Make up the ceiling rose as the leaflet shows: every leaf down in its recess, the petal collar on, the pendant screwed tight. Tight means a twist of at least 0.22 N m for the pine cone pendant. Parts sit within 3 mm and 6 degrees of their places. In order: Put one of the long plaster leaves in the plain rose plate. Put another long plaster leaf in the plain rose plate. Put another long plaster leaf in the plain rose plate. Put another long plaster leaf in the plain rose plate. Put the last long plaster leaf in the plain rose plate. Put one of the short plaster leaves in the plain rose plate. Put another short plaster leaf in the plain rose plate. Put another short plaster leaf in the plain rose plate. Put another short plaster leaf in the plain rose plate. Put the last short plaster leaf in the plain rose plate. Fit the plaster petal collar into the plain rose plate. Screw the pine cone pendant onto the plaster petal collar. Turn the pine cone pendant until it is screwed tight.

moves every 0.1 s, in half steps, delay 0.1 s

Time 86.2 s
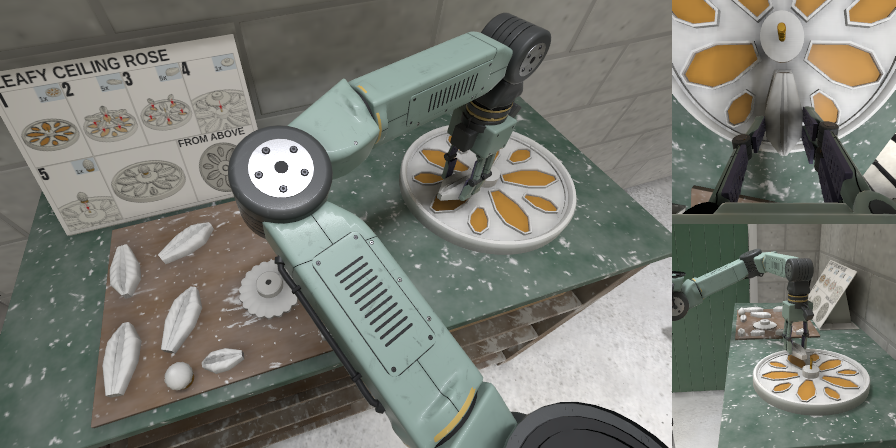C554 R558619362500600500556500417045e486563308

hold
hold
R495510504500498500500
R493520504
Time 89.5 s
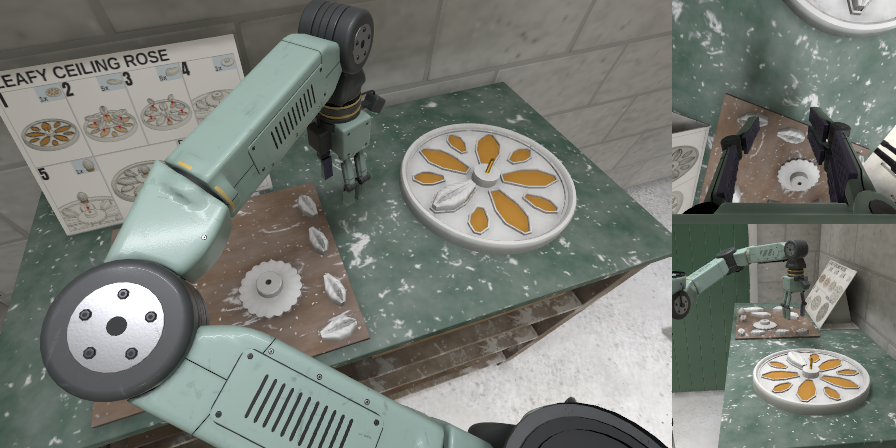C554 R495608352501600500564500423062e459565271

R391502482501496502500
R391500482501494502500
R389500481500494500500
R393500481500496500500
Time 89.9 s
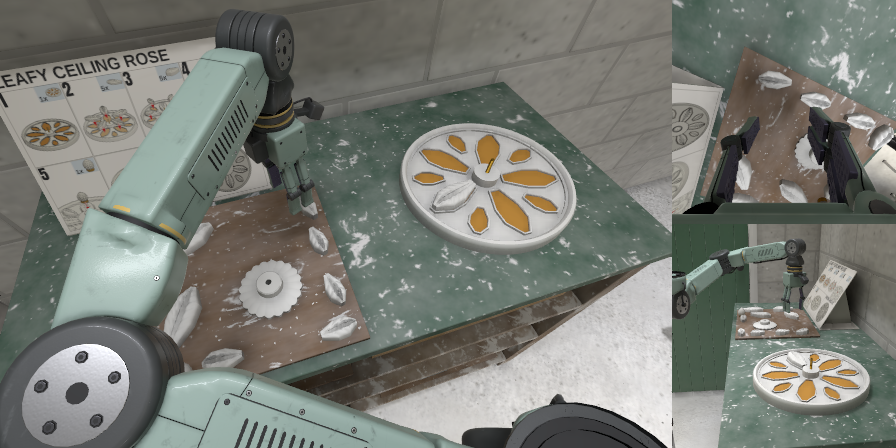C554 R472608348501600500566500425062e456568261

R394500483499496503500
R394500483499494503500
R390502483501494502500
R390504483501494502500
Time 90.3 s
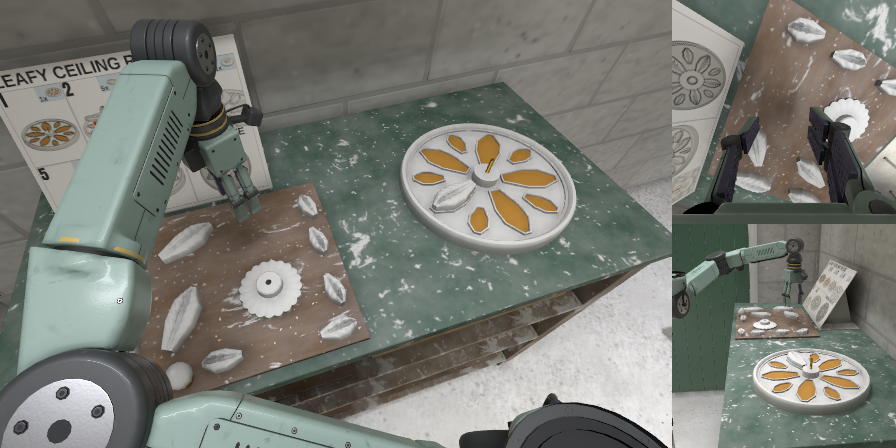C554 R453608345500600500569500427062e455569258

R398512482501496502500
R407526485501496502500
R427536489
R458540494
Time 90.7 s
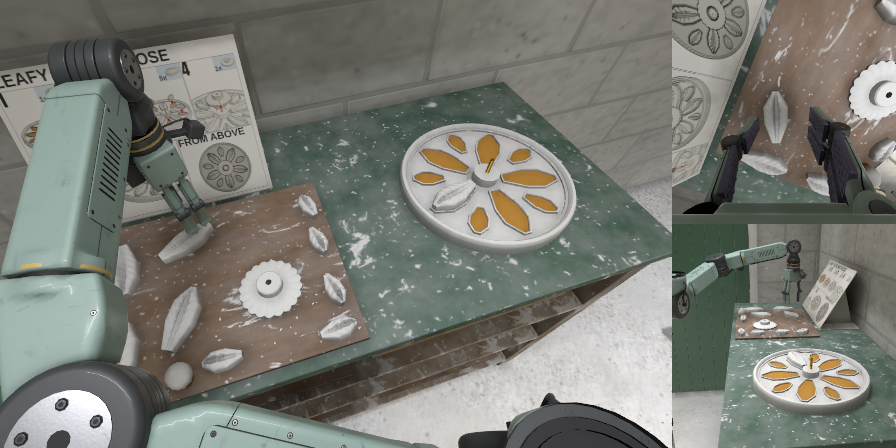C554 R430613341501600500571500430062e454573256

R485530499
R496516501
hold
hold
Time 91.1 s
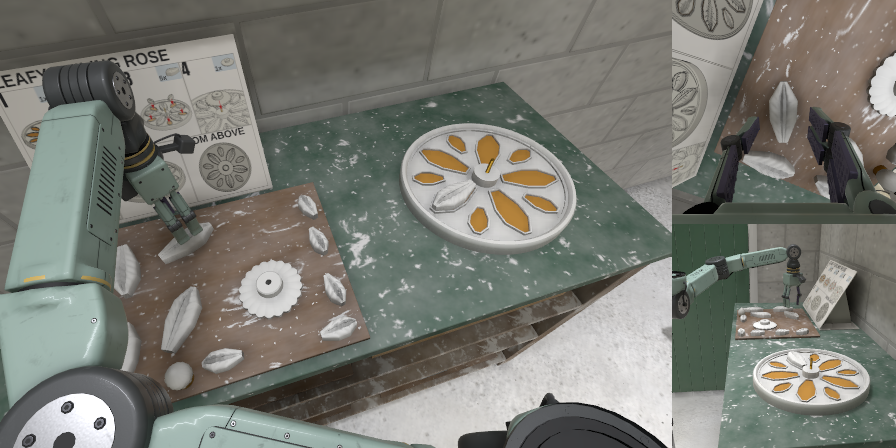C554 R428617341500600500571500430062e453574256

hold
R500518500
R500536500500502500500
R500548500
R501546502
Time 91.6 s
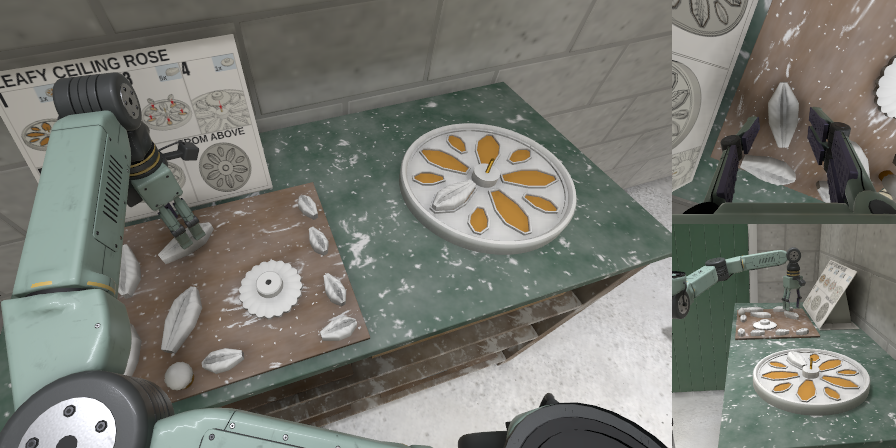C554 R428623341500600500570501429062e452577255

R500540500
R500528500
R500514500
hold
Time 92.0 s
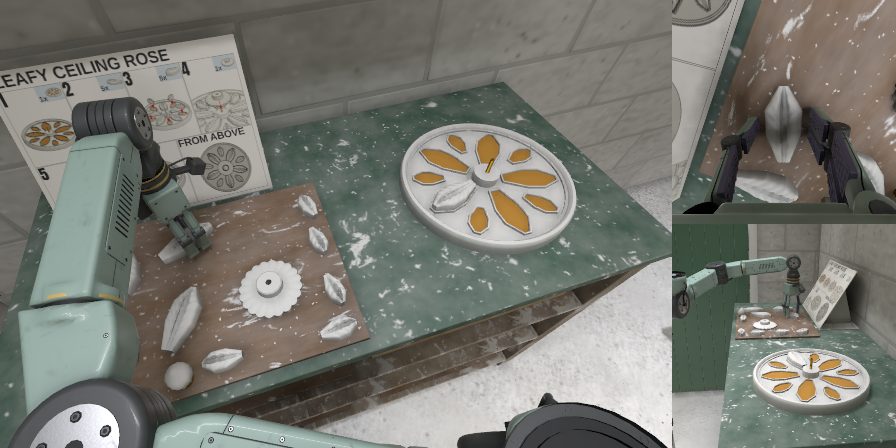C554 R428629341500600500570500429062e452580254

R500500500
hold
R500500500500500500460
R500500500500500500460
R500500500500500500460
R500500500500500500460
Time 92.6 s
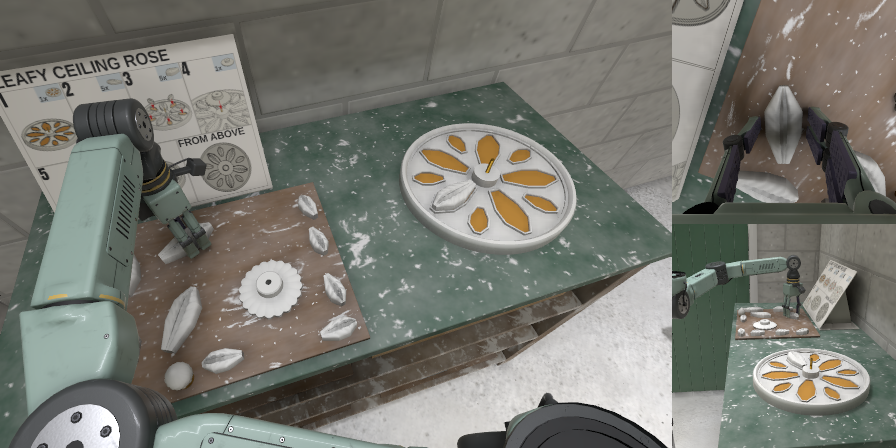C554 R428629341500600500570501429056e452580254

R500500500500500500460
R500500500500500500490
R500500500500500500490
R500500500499500498490
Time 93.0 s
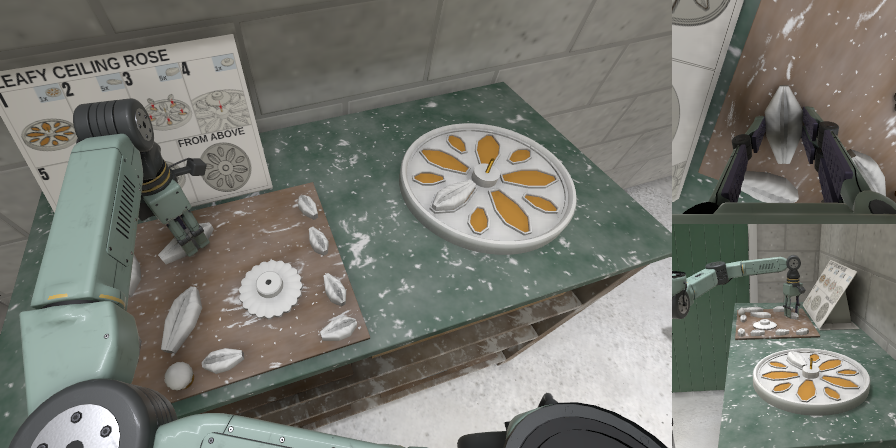C554 R428629341500600500570501429045e452580254

R500496500
R500476500500500500500
R503450501
R516424505
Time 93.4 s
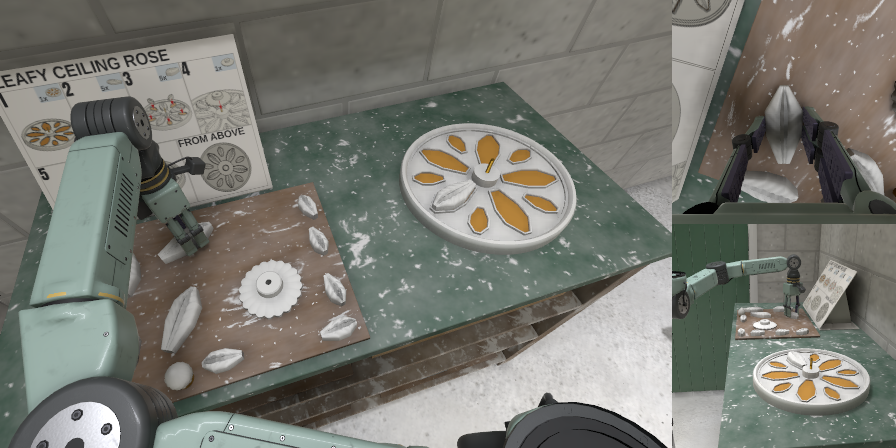C554 R428628341500600500570500429045e452580255

R538412513500498500500
R567422525500496500500
R588448533498494501500
R600476538498492501500
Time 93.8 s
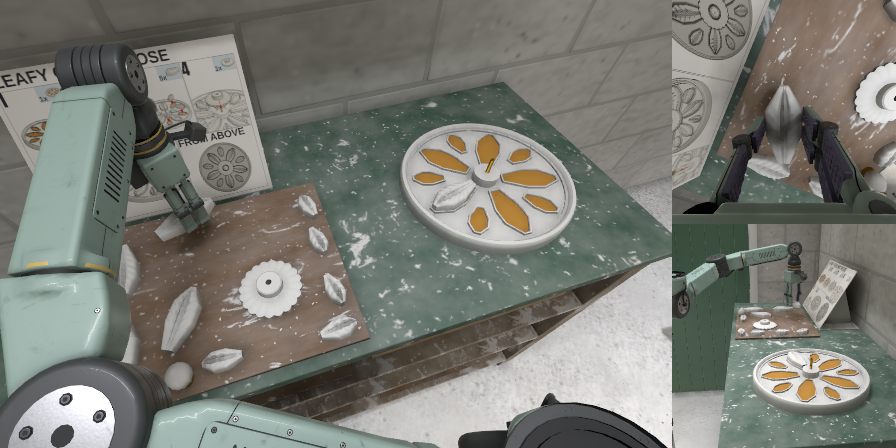C554 R438610345500600501572501430045e455570259

R608490541499490498500
R608498541499490498500
R609500541499492498500
R607500540500492500500
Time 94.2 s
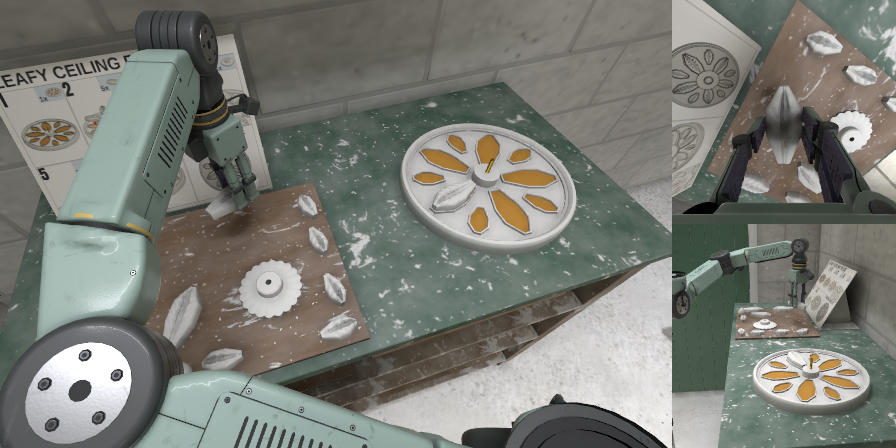C554 R457608352499600500576500435045e457568264

R608500541502490499500
R610500543502490499500
R609500541499492498500
R605500540499492498500
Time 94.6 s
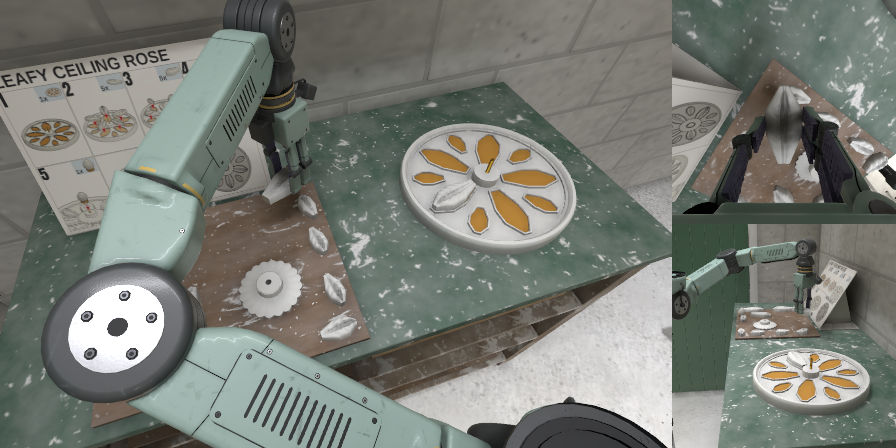C554 R483608362499600500580501441045e462565277

R608500541502492499500
R609500541502490499500
R609498539500490500500
R607498540500492500500e546500567
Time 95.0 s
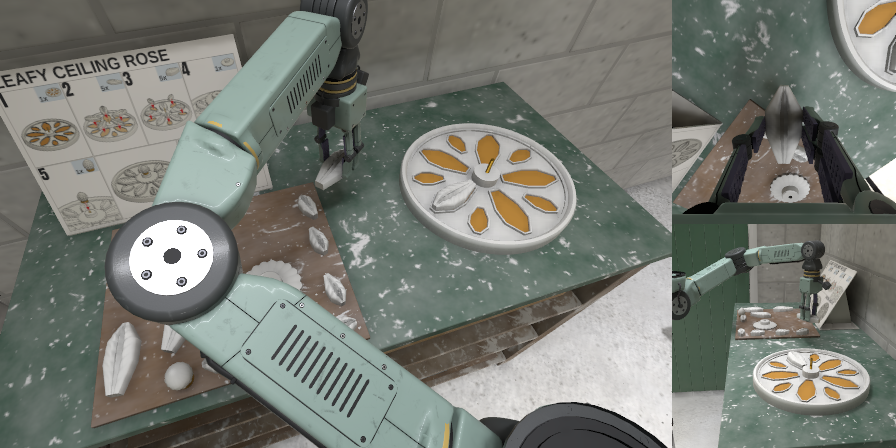C554 R503608369500600500584500445045e468563287

R608500541502492499500e551500568
R605500540501492497500
R605498540499492498500
R608500541500492500500
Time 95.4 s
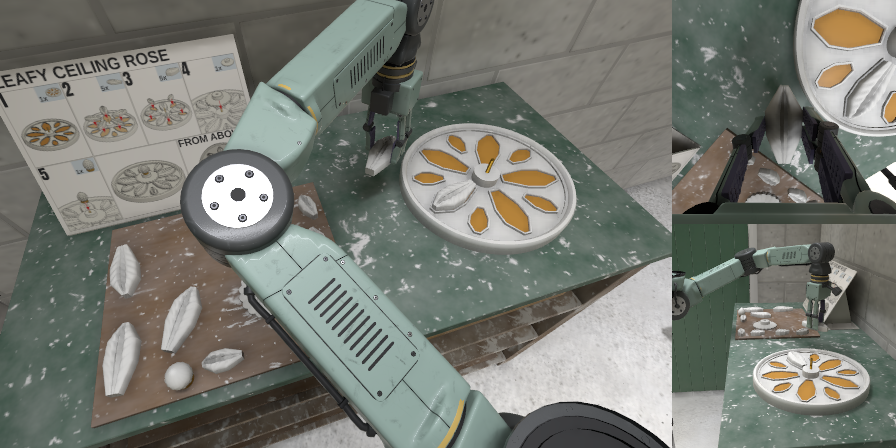C554 R525608377500600500587500451045e479562301

R608500541503490501500
R609500541502490499500
R607498540502492499500
R609500541502492499500
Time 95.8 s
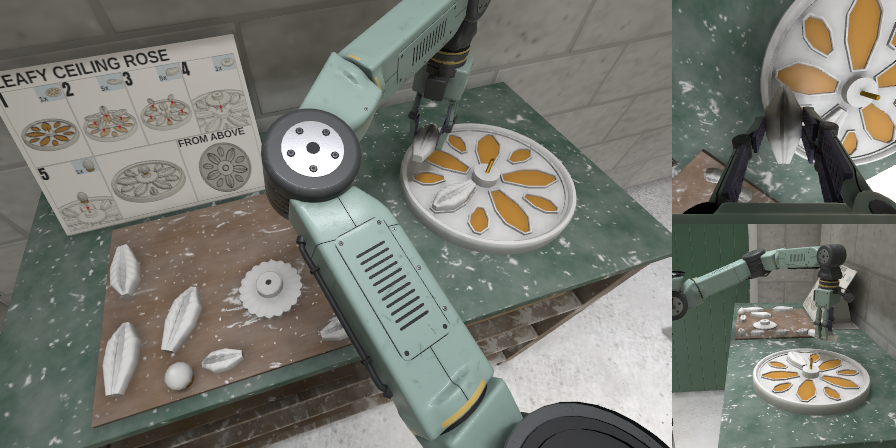C554 R551608387500600499591500457045e500562317

R608500541502492499500
R605504540502492499500
R604514538502490499500
R592534534502492499500
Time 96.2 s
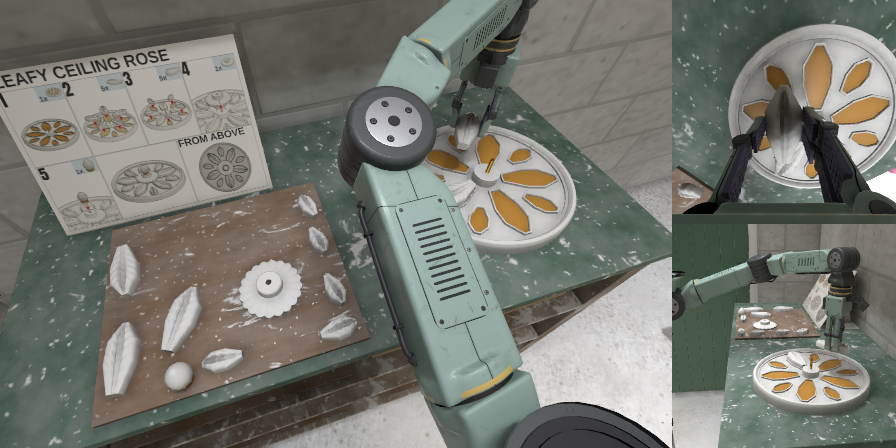C554 R570608394500600499593500462045e516563324

R577552530502494499500
R544554520
R518546509
R501526502
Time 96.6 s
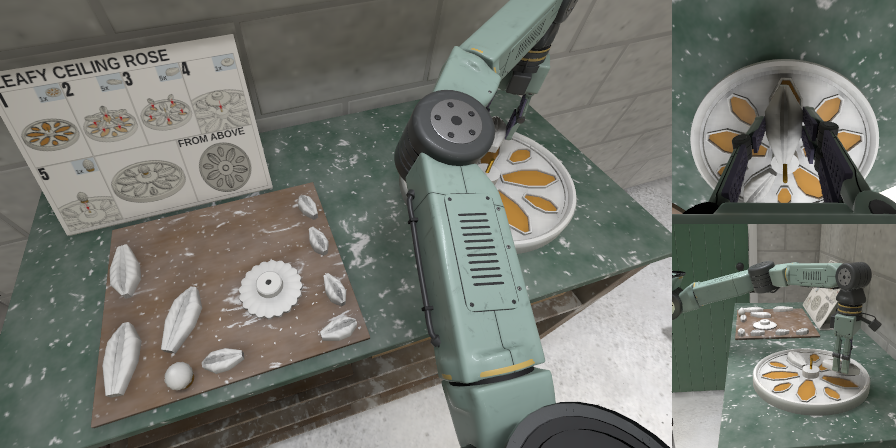C554 R587617400500600500594500467045e532569329

hold
hold
hold
R500512500
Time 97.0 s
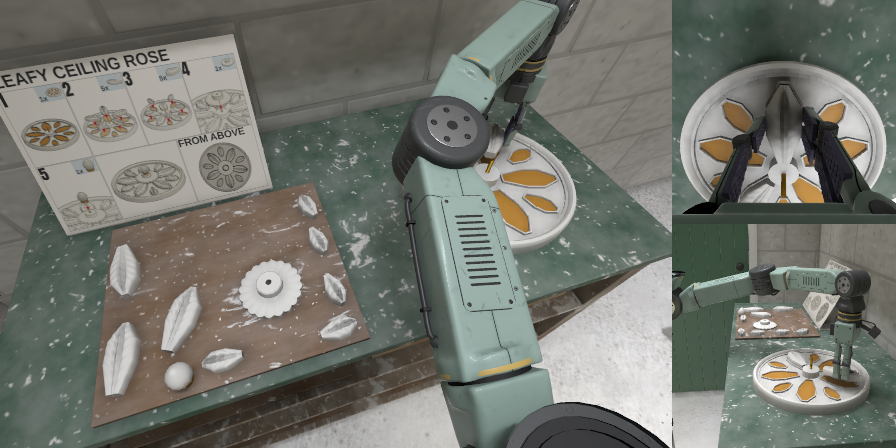C554 R587621400500600500594500466045e531570330

R500522500
R500524500
R500518500
R500514500
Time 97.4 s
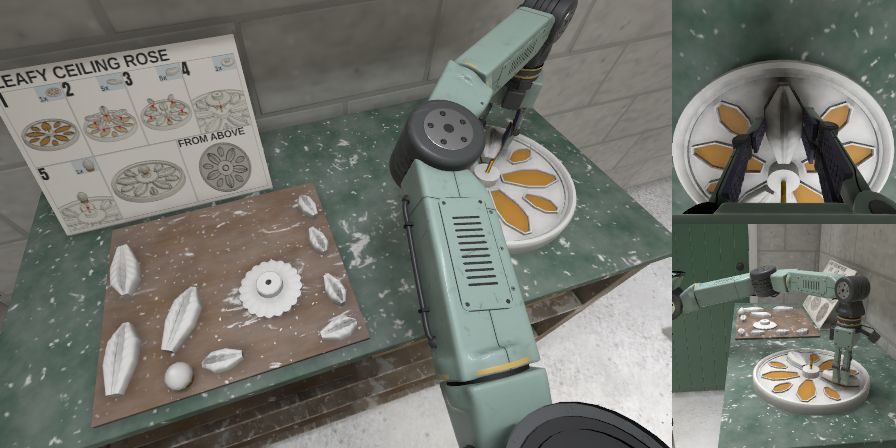C554 R587625400500600500594500466045e530572330

R500512500
hold
hold
hold
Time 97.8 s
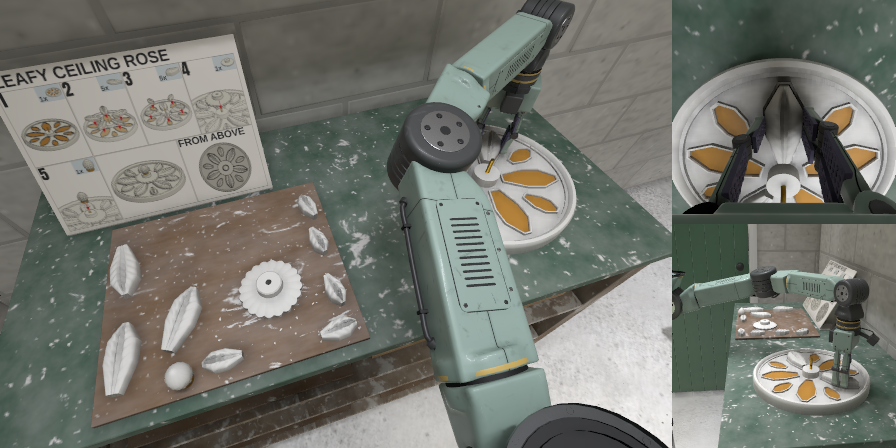C554 R587626400500600500594500466045e530573330

hold
R501502502500500500517
hold
hold
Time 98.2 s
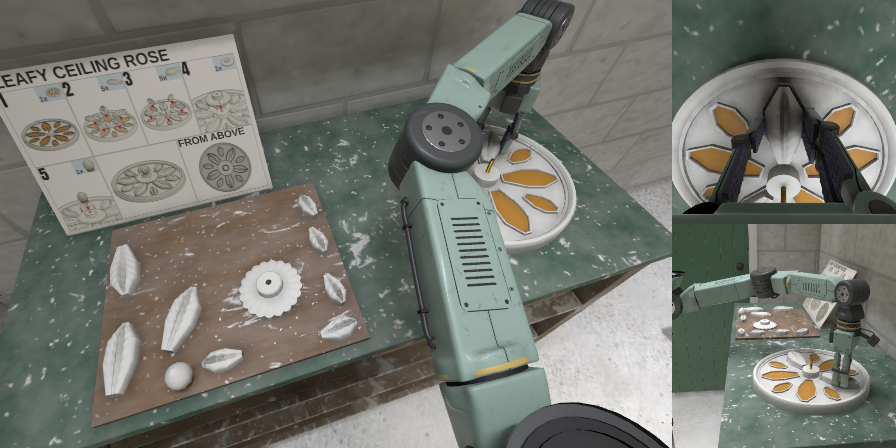C554 R587627400500600500594500466049e530573330

hold
hold
hold
R500486500
R499464498
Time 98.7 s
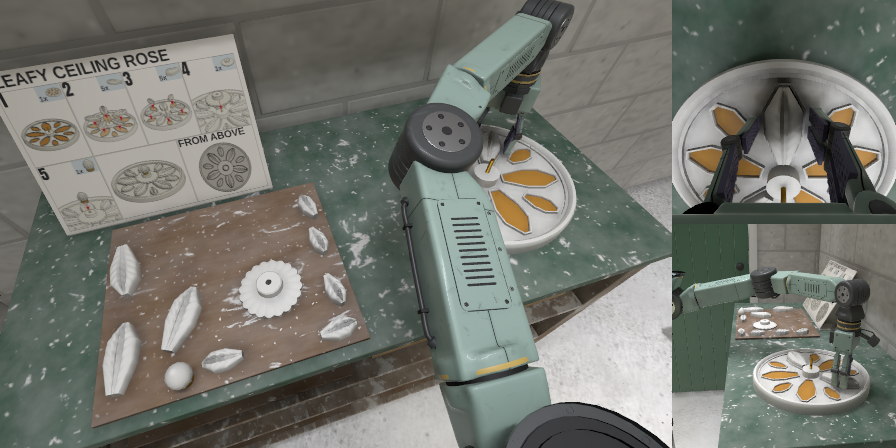C554 R587627400500600500594500466062e530573330

R489440493
R471424482
R447426466
R426446452500498500500
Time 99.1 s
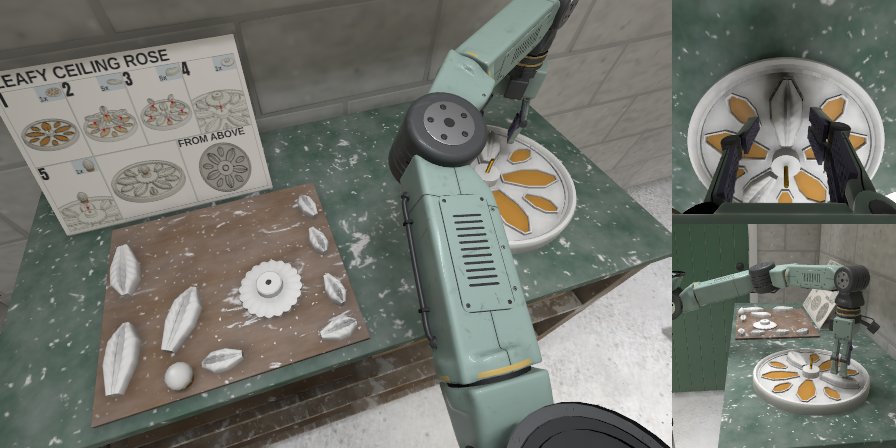C554 R583614398500600500594500466062e525565327

R410472442
R405490440498498501500
R405496440498498501500
R405500438498498501500
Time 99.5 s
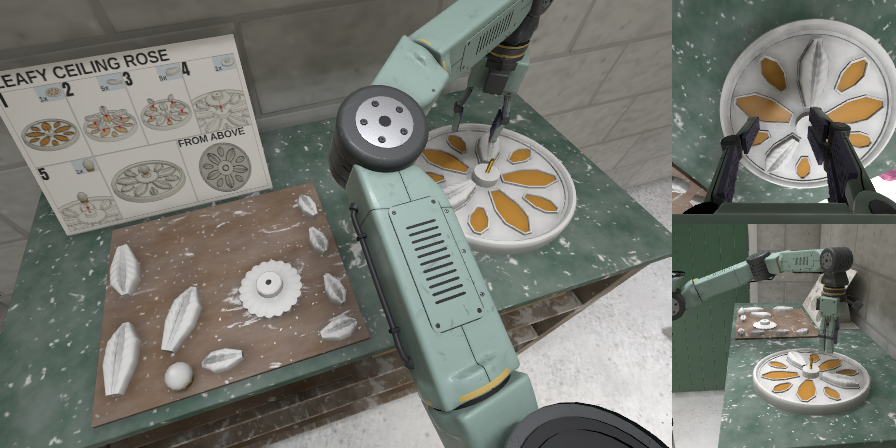C554 R565608386500600501595500468062e502560318

R405500438497496499500
R405502438
R405502440498498501500
R403502439498498501500
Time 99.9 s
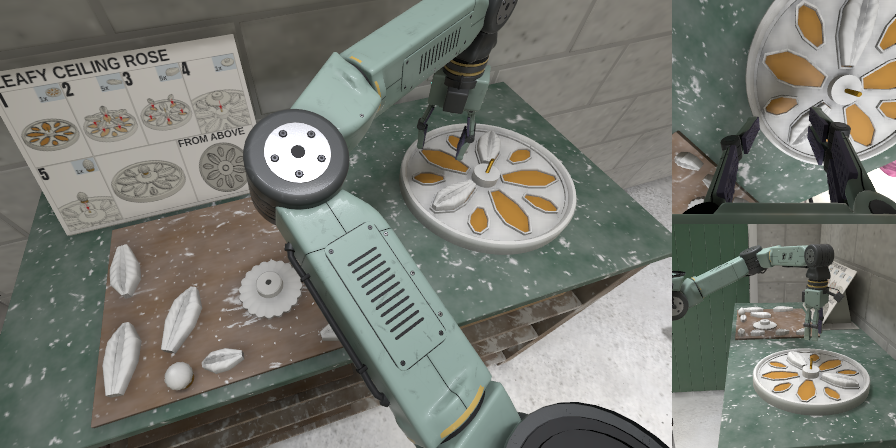C554 R545608374500600501595500470062e483559304

R405500440
R403500439496498501500
R403502439498496501500
R405502440
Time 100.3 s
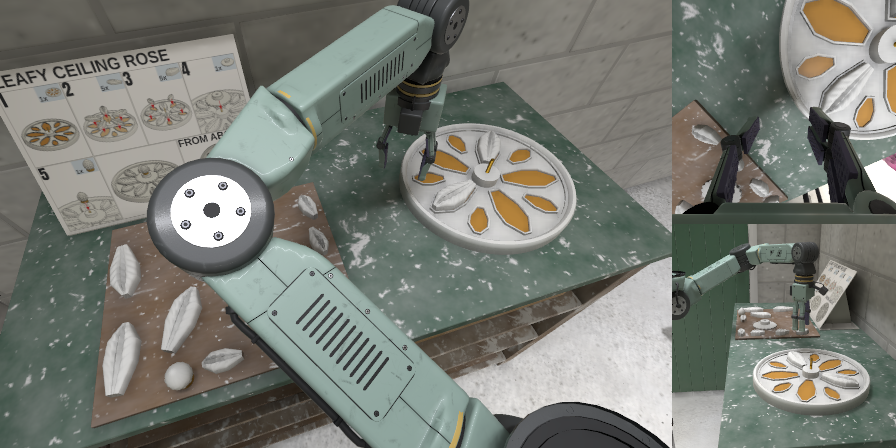C554 R527608362500600501596500471062e472559291

R405502440
R405500438498498501500
R408500441
R403500439498496501500e466522414
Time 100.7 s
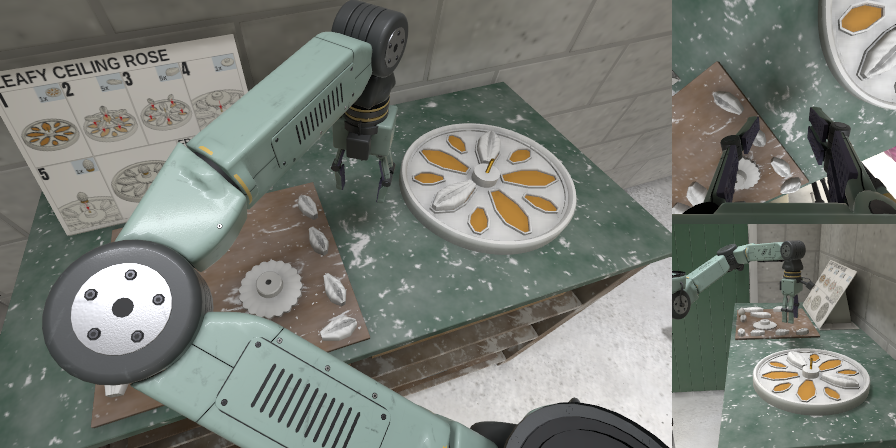C554 R508608350500600501596500473062e462561273

R405500440
R405500440498498501500
R408500441498498501500
R408502441498496501500
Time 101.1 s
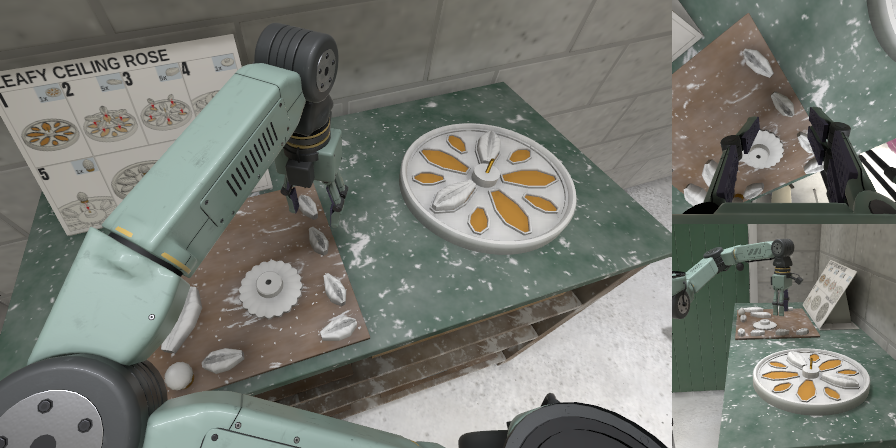C554 R485608335500600501597500475062e455566250

R403502439
R405500440498498501500e506488420
R405498440e511482421
R405498440500496500500e509494430
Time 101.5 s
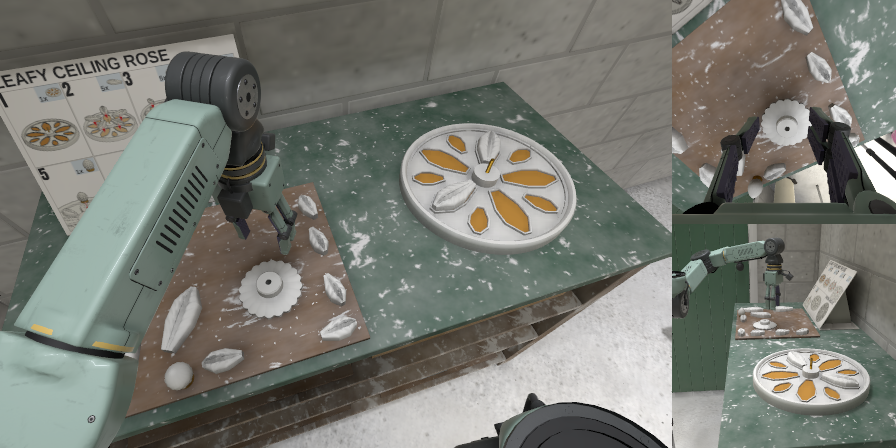C554 R466608323500600500597500476062e455566233

R405502440
R405506440
R408512441499498503500
R419526448e514494458
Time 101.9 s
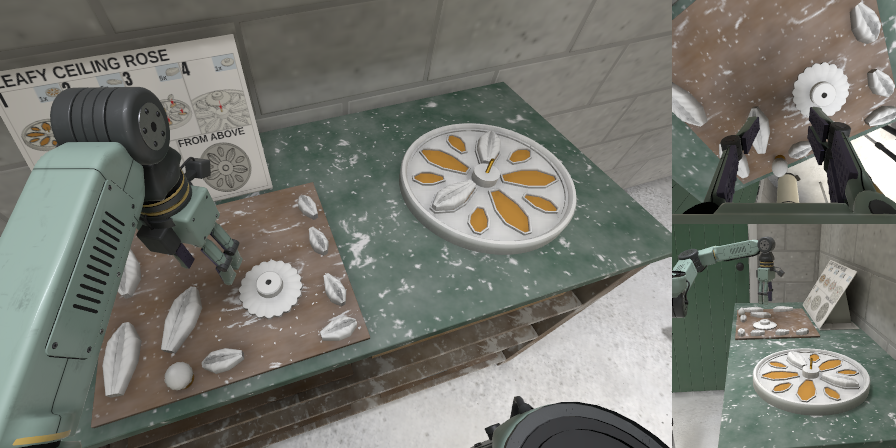C554 R446609310501600500598499478062e456570222

R439536461e513490467
R466538477500498500500
R485530492
R495516497
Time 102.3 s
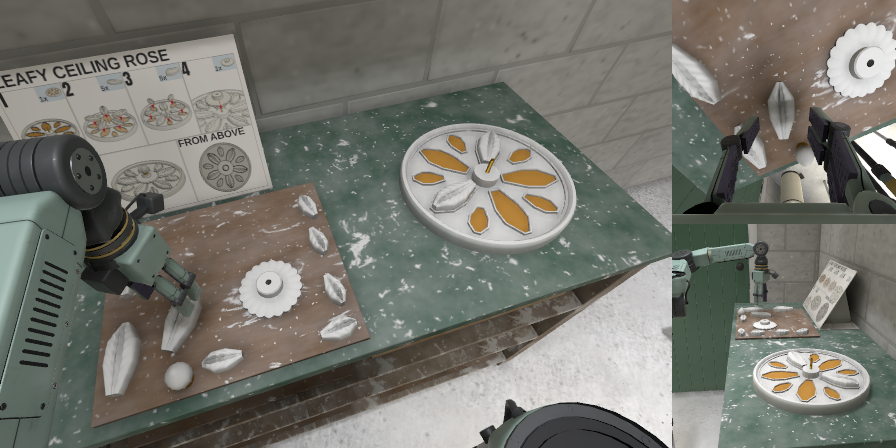C554 R435615303500600500598500479062e457569217

hold
hold
hold
R501518502501494502500
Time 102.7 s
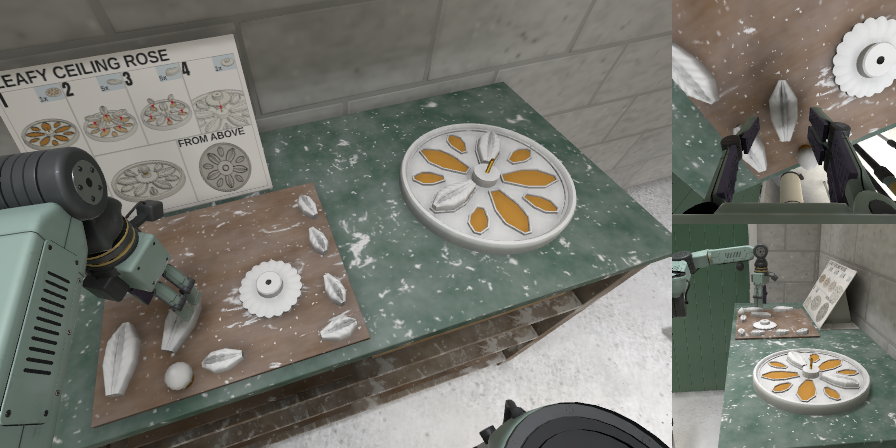C554 R434617303500600500598500479062e457570217

R501536504501490502500
R501548502500492500500
R501546502
R503540501
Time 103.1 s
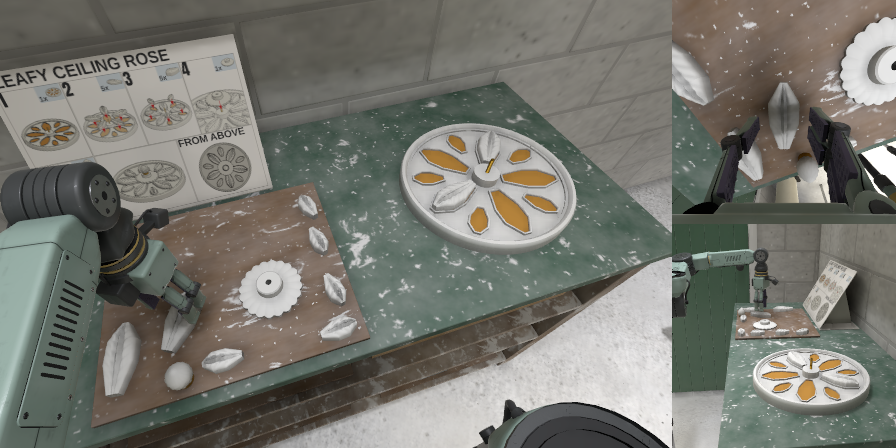C554 R435624303500600500599500484062e457574216

R502530499
R500514500
hold
R500500500
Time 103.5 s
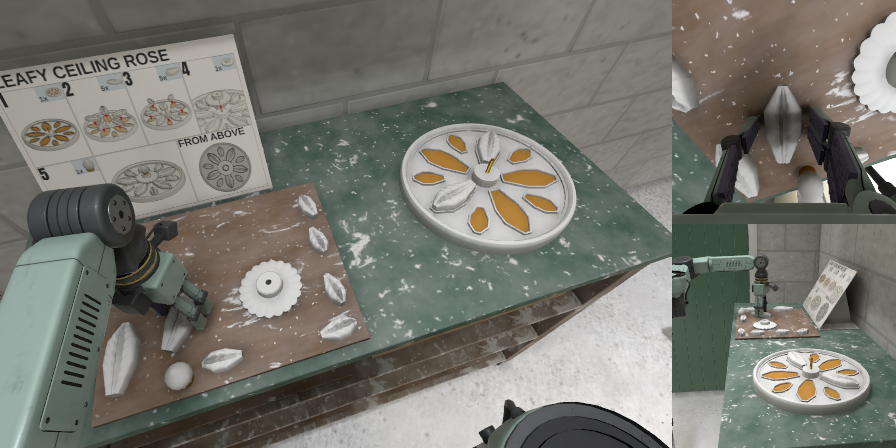C554 R435629304500600500599500484062e456576216

hold
R500500500500500500460
R500500500500500500460
R500500500500500500460
R500500500500500500460
